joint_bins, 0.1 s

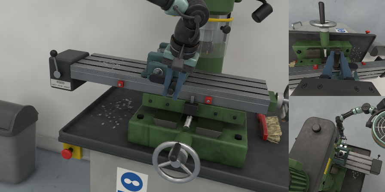R joints 27 81 -108 57 111 -71 -64, 552 82 238, -17 28 -95, -99 0 17, 18. Torso joints 706. Camera 676 -627 539, -25 88 -40, 95 30 7

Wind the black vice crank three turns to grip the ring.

129 123 127 129 124 132 128 37 128
